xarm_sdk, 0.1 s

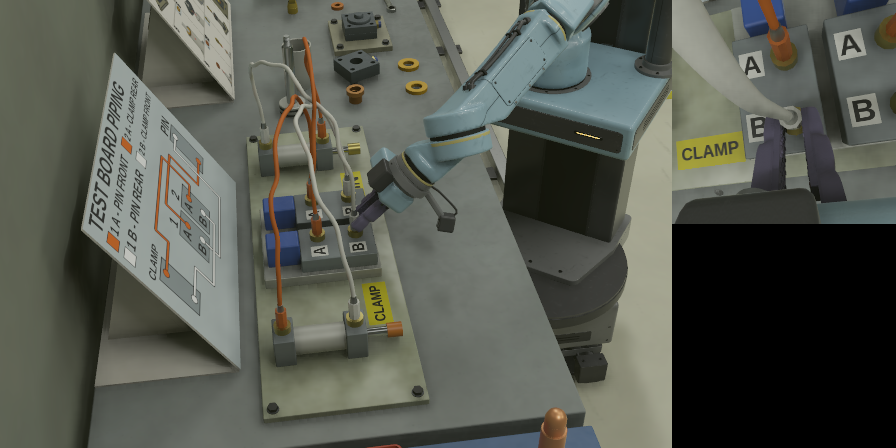R 806 -6 80, 44 -56 -70, -79 -62 0, 12. Base. Camera 1678 541 909, -64 -44 -63, -53 85 -5
arm.set_servo_cartesian([805.9, -6.5, 80.4, 179.7, -45.7, -51.5])
arm.set_gripper_position(146)
base.move(0.0, 0.0, 0.0)

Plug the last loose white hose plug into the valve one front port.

arm.set_servo_cartesian([805.9, -6.6, 80.4, 179.6, -45.8, -51.5])
arm.set_gripper_position(314)
